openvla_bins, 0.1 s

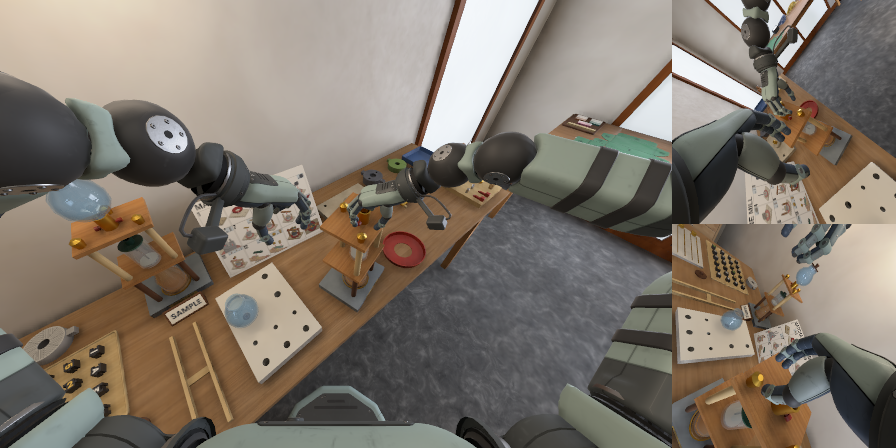R 67 -2 495, -14 62 77, -96 -27 5, 34, tips 13 16 104, 20 63 105, 5 63 105, -8 34 55. L -81 9 361, 0 66 75, -78 47 -41, 46, tips 13 -10 105, 20 -68 105, 5 -69 105, -8 -34 55. Base. Head 0 49. Camera 779, 0 -66 -75

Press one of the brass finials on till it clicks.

127 128 130 128 127 127 108 128 128 128 128 128 128 128 128 128 128 128 128 128 128 128 128 128 128 148 128 128 128 128 128 128 128 128 128 128 128 128 128 128 128 128 128
